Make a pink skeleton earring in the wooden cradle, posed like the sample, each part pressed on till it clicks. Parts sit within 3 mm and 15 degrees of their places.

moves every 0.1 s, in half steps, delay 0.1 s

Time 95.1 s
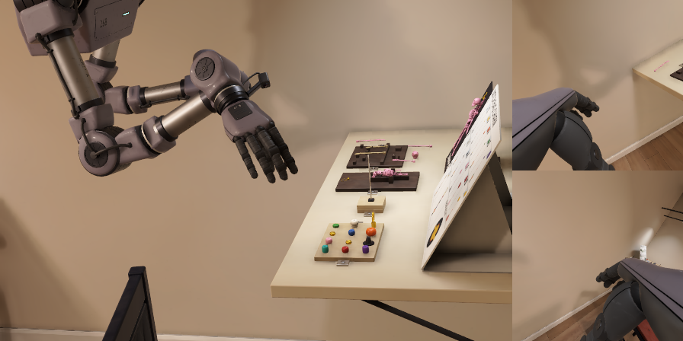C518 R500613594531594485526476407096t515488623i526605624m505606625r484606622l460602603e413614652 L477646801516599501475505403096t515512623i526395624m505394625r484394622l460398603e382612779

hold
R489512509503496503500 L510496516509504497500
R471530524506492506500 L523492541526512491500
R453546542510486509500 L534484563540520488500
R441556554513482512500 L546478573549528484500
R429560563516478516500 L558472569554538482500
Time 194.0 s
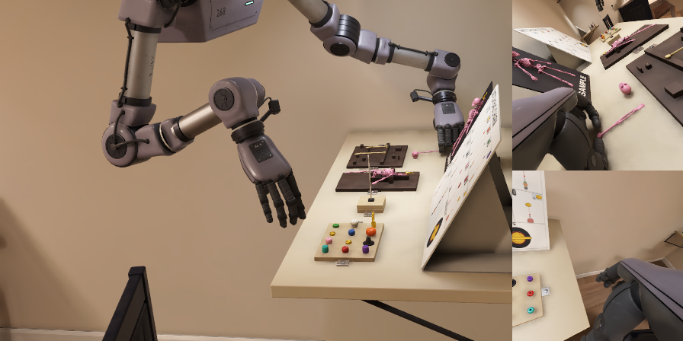C518 R499639619504597524548519414096t515488623i526605624m505606625r484606622l460602603e421616671 L613680792499600491508509599006t515469608i522439609m505456572r489460564l473462558e550594809

hold
hold
L500492500
L500482502500498500500
L500468504502490500500
L496456504502478500500
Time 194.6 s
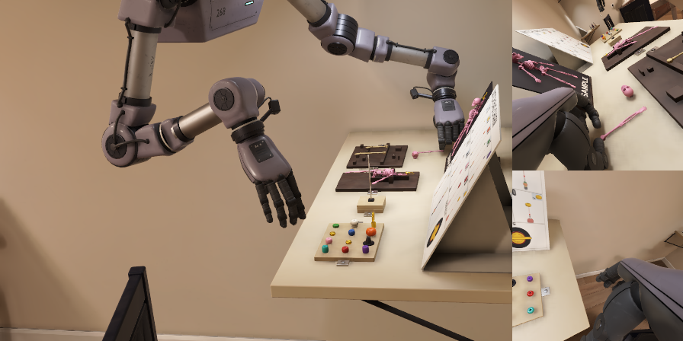C518 R499639619504597524548519414096t515488623i526605624m505606625r484606622l460602603e421616671 L613677793499600491507509599006t515468609i522439609m505457574r489460566l473462559e549594811

L492452504504460498500
L488456501504444494500
L484468499502438494500
L486480499502438492500
L490488499500444492500
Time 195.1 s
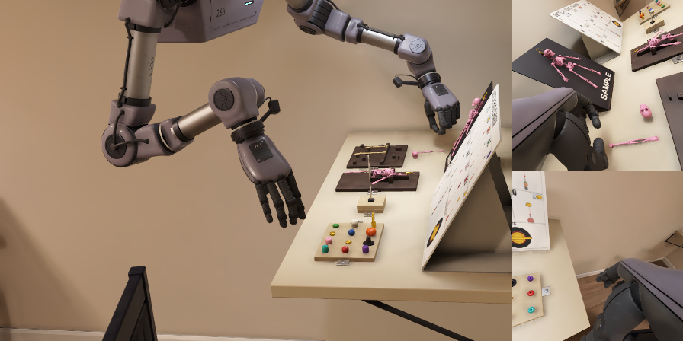C518 R499639619504597524548519414096t515488623i526605624m505606625r484606622l460602603e421616670 L611666793505600497463504593006t515468609i522439609m505457574r489460566l473462559e534582834

L490494499498450492500
L492496500498454492500
L490496497498456492500
L490496499498456492500
L492496502498456492500
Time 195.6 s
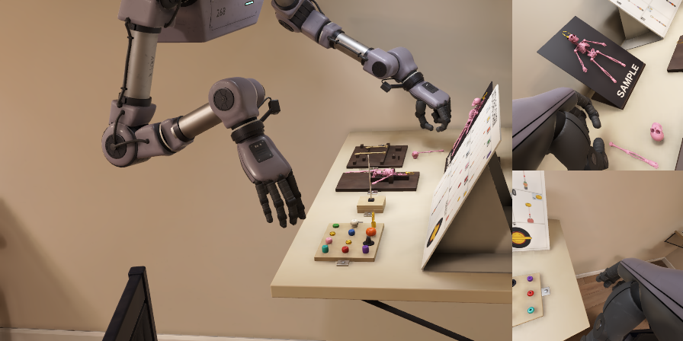C518 R499639619504597524548519414096t515488623i526605624m505606625r484606622l460602603e421616670 L608664793511599501426508567006t515468609i522439609m505457574r489460566l473462559e521580840

L492498502496452492500
L490500501496444494500
L488502503494438494500
L490500503492432494500
L488500503490428495500
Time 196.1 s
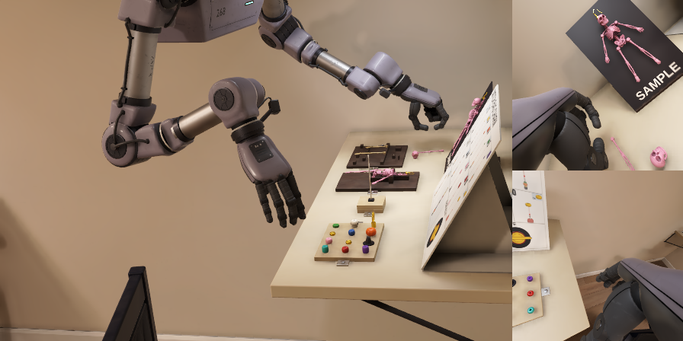C518 R499639619504597524548519414096t515488623i526605624m505606625r484606622l460602603e421616671 L606663794516599503404515522006t515468609i522439609m505457574r489460566l473462559e508590835

L488502501490426497500
L488504503492426500500
L490504503492424502500
L490506501492424504500
L488508501494426504500
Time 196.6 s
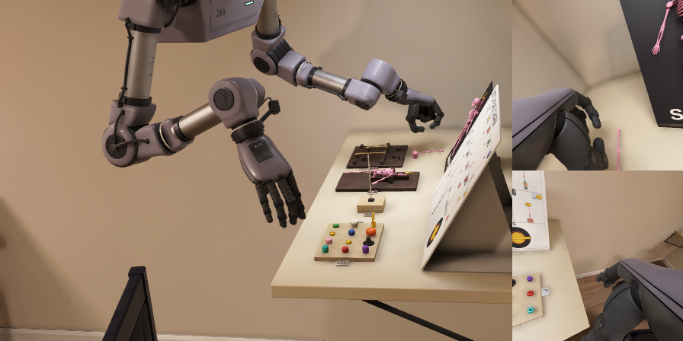C518 R499639619504597524548519414096t515488623i526605624m505606625r484606622l460602603e421616671 L602663794514599504413514453006t515468609i522439609m505457574r489460566l473462559e501604819

L488510501496426506500
L488512501498426508500
L490514501500428508500
L490520501500428508500
L490528499502436508500
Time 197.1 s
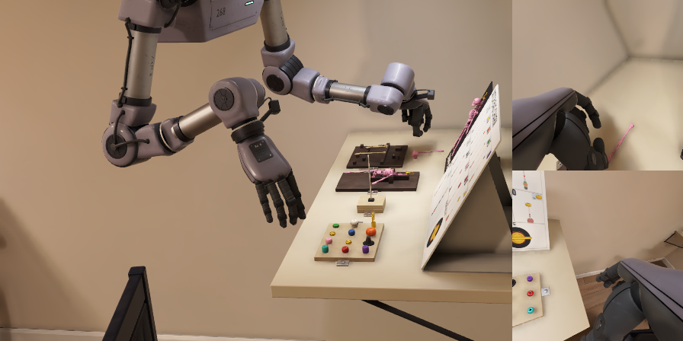C518 R499639619504597524548519414096t515488623i526605624m505606625r484606622l460602603e421616671 L599666795506600507463508408006t515468609i522439609m505457574r489460566l473462559e508615799

L492532500502448506500
L492534500502462504500
L496530502502474502500
L498520500500486502500
hold
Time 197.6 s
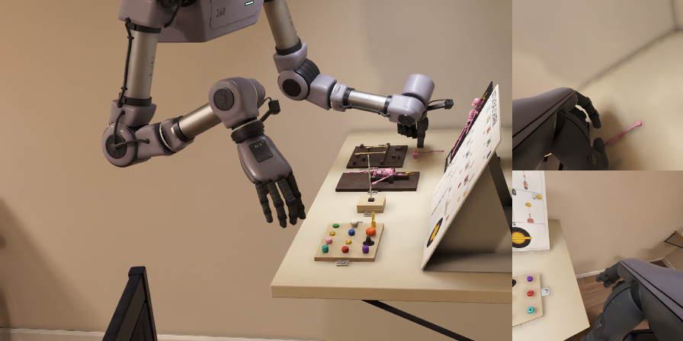C518 R499639619504597524548519414096t515488623i526605624m505606625r484606622l460602603e421616671 L597674795500600509500509400006t515468609i522439609m505457574r489460566l473462559e518617788

hold
hold
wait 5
L508508498500492500500
L514516497502486500500
L510516497502490500500
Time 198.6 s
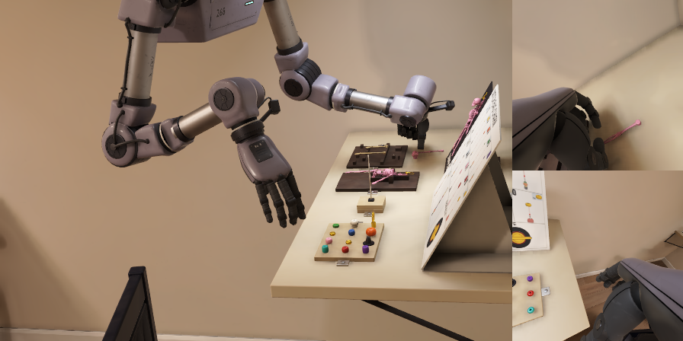C518 R499639619504597524548519414096t515488623i526605624m505606625r484606622l460602603e421616671 L597675795500600508503508400006t515468609i522439609m505457574r489460566l473462559e520617787

L502514498
L498514500
L500510500
L500508500
L500506500
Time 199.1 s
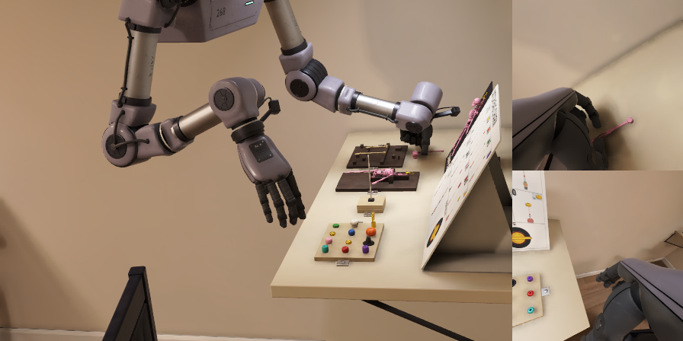C518 R499639619504597524548519414096t515488623i526605624m505606625r484606622l460602603e421616671 L599679795499600509507509401006t515468609i522439609m505457574r489460566l473462559e523617784

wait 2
Lt501499500i500502500
L498500500t501496500i500505500
hold
Li500505500
Lt500497500i500505500
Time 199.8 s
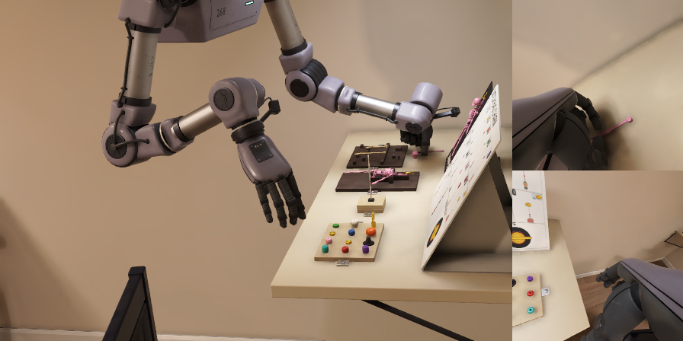C518 R499639619504597524548519414096t515488623i526605624m505606625r484606622l460602603e421616671 L599680795499600509507509401000t516465608i522443610m505457574r489460566l473462559e523617783

Li500505500
Lt500497500i500505500
L500498500t500500499i500501499
L500494500t501497498i500503497m500500498r500500498l500500499
L500490500m500500497r500500497l500500497
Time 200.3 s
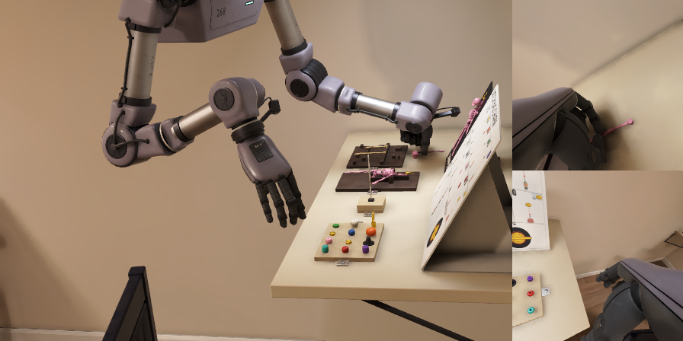C518 R499639619504597524548519414096t515488623i526605624m505606625r484606622l460602603e421616671 L599679795499600509507509401000t516463609i521448610m505457574r489460566l473462559e523617784

L502484502t501495498i500504498m500500497r500500497
L500482502i500505498m500500497r500500497l500500498
L500480500t501494498i500506497m500500497r500500497l500500498
L500480500m500500497r500500497l500500498
L500488500m500500497r500500497l500500498
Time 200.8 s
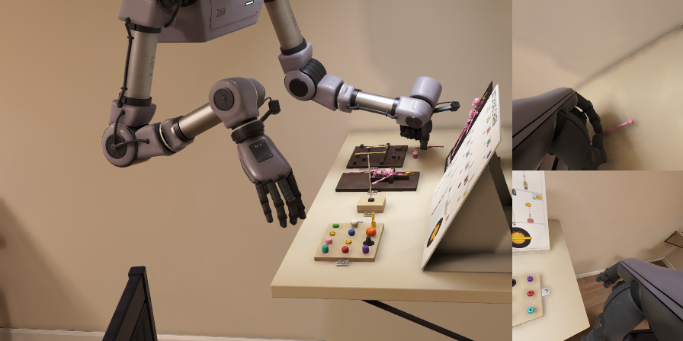C518 R499639619504597524548519414096t515488623i526605624m505606625r484606622l460602603e421616671 L599675795499600509507509401000t516463608i521448610m505456569r489460561l473462556e522617785

hold
Lt501494497m500500497r500499498l500499498
hold
L500496500
L500480500m500499498r500499499l500499498
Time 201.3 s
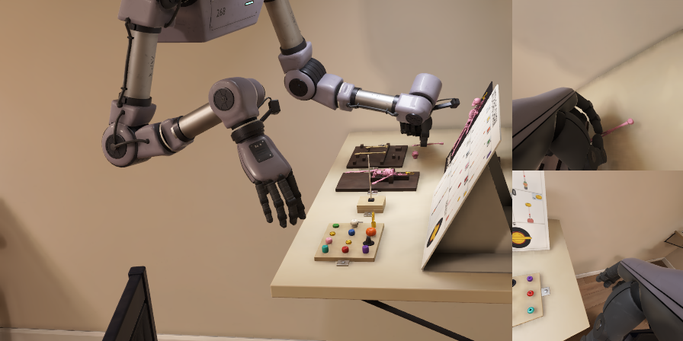C518 R499639619504597524548519414096t515488623i526605624m505606625r484606622l460602603e421616671 L599674795499600509507509401000t516463608i521448610m505456565r488459558l473461553e522616786

L500468500
L500464500
L500468500r500499499l500499500
L502482500
L500494500
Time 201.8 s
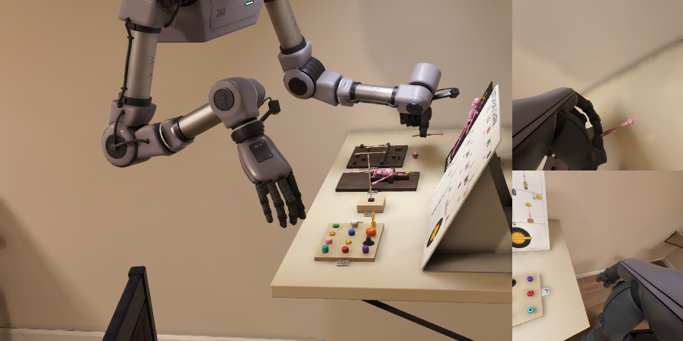C518 R499639619504597524548519414096t515488623i526605624m505606625r484606622l460602603e421616671 L599666795499600509507509401000t516463608i521448610m505455563r488458556l472460551e522616788

hold
hold
B500498501
B501490506
B503478515
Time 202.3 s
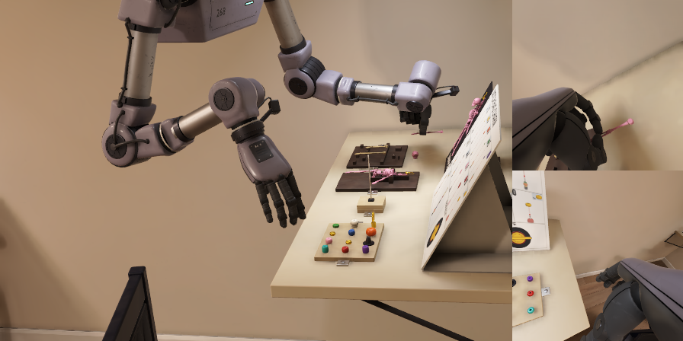C518 R499639619504597524548519414096t515488623i526605624m505606625r484606622l460602603e421616670 L598665795499600509507509401000t516463608i521448610m505455563r488457556l472460551e522616788

L498502496 B506465523
B508454531
B509446536
B510441540
B510440540
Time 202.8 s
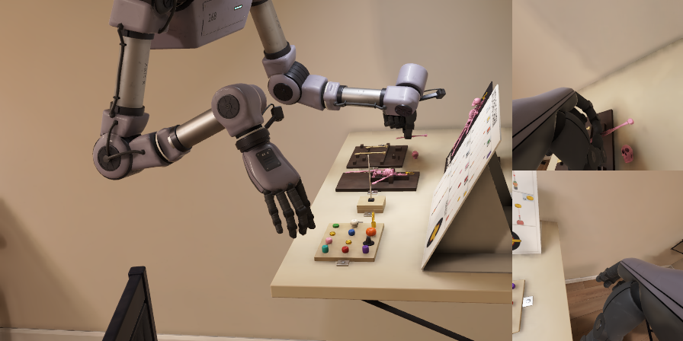C518 R503639603502597524556519419096t515488623i526605624m505606625r484606622l460602603e420616647 L584665788498600509516509402000t516463608i521448610m505455563r488457556l472460551e509616774

B510442539
B509448535
B507455531
B505465524
B503479515
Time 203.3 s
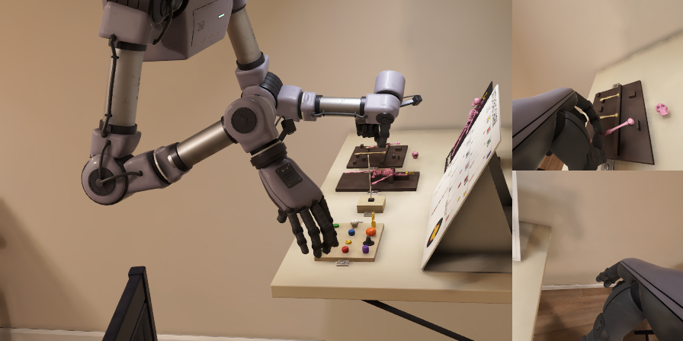C518 R510639580498597524567519428096t515488623i526605624m505606625r484606622l460602603e422616612 L565665774497600508530509405000t516463608i521448610m505455563r488457556l472460551e492616750

B501492506
hold
hold
hold
hold
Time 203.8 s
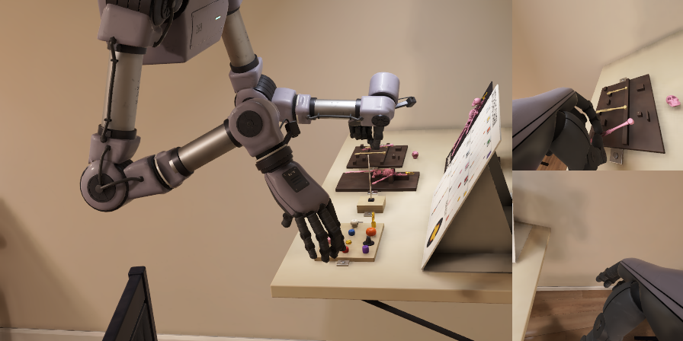C518 R511639577498597524569519430096t515488623i526605624m505606625r484606622l460602603e423616606 L561665772497600509533509406000t516463608i521448610m505455563r488457556l472460551e489616746

hold
L496484494501502498500
L490472484502504494500
L480472472503506484500
L471482461505508478500
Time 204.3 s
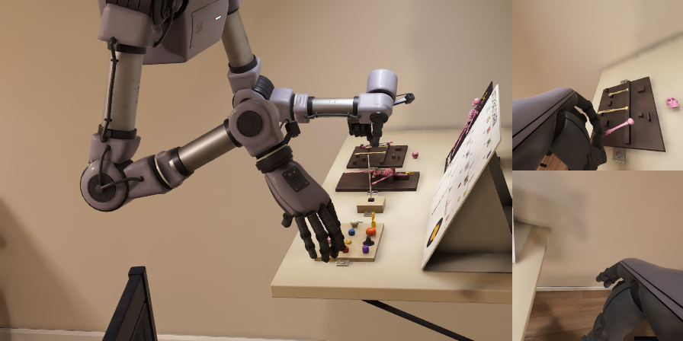C518 R511639577498597524569519430096t515488623i526605624m505606625r484606622l460602603e423616606 L561662771499600509531509405000t516463608i521448610m505455563r488457556l472460551e487616746

L463490446506512477500
L460494436505514478500
L457500431498514493500
L461506434493514508500
L470514444490512518500
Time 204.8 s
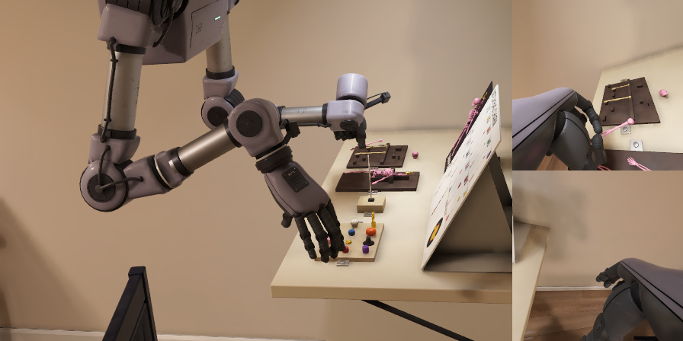C518 R511639577498597524568519430096t515488623i526605624m505606625r484606622l460602603e423616606 L551659756516598511522507403000t516463608i521448610m505455563r488457556l472460551e468619734

L475522454488510523500
L482530465489508522500
L488538473491506516500
L491538482494504511500
L494530492
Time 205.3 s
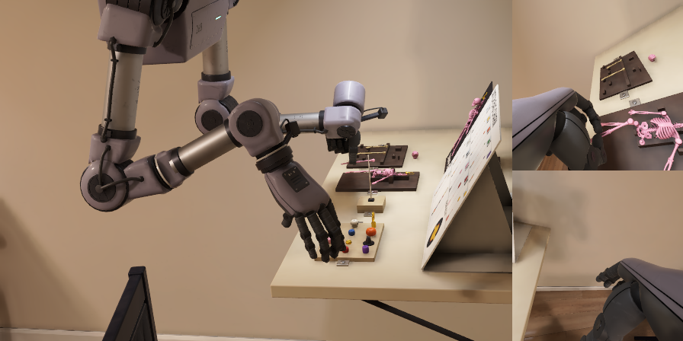C518 R511639577498597524569519430096t515488623i526605624m505606625r484606622l460602603e423616606 L545666744500600501513501401000t516463608i521448610m505455563r488457556l472460551e466620724

L499516497
hold
L500500500
hold
L500502500
L501504492
